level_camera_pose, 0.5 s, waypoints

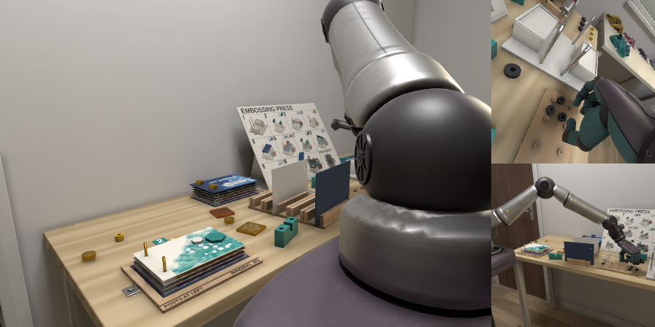R 390 258 924, 1 100 0, 83 0 56, 12, tips 17 28 106, 18 66 108, 6 44 74, -10 40 66, -22 39 60. Base. Camera 298, -1 21 98, 100 3 0
R598565481501600500583500556012t500500500i500500500m500500500r500500500l500500500 B500500500

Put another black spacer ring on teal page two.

R597573481500600500582500557013m500500501r500500501
